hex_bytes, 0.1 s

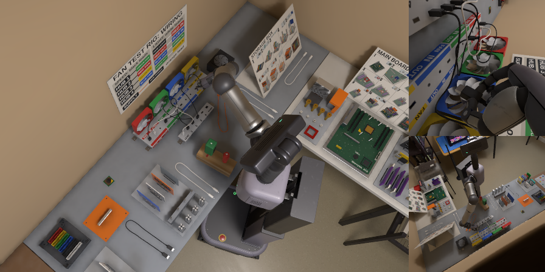R 48 1506 872, -48 77 42, -70 -4 -72, 2, tips 17 32 90, 14 55 92, 5 38 52, -9 37 46. Base. Camera 2443, 4 93 36, 100 -5 0

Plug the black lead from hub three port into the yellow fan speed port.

8687D78C57D575E7E8FFF800800800800800800800800800800800800800800800
